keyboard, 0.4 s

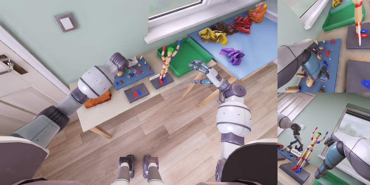R 357 602 466, -66 50 56, -38 -87 33, 119, tips 21 -14 152, 30 130 154, 6 130 154. L -44 714 561, 0 100 0, -41 0 -91, 27, tips 24 -25 133, 25 -91 135, 9 -54 93. Base. Camera 1505, 0 88 47, 100 0 0

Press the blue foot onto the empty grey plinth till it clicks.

L> a2 f2 w2 e2
